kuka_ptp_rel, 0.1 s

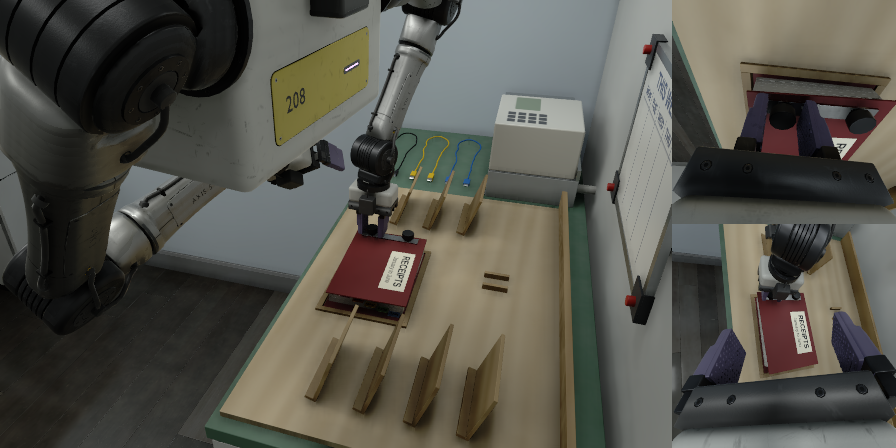R joints -34 -3 -89 105 -39 -48 150, -92 275 285, 20 81 -55, 88 10 47, 94. L joints -24 78 -77 110 -22 -33 20, -51 450 74, 0 0 -100, 100 7 0, 34. Torso joints 616. Base. Camera 364 -507 721, -40 75 -52, 89 46 -2

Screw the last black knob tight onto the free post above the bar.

L: PTP_REL {A1 -1.98, A2 -0.01, A3 2.41, A4 0.02, A5 0.72, A6 0.42, A7 11.01}
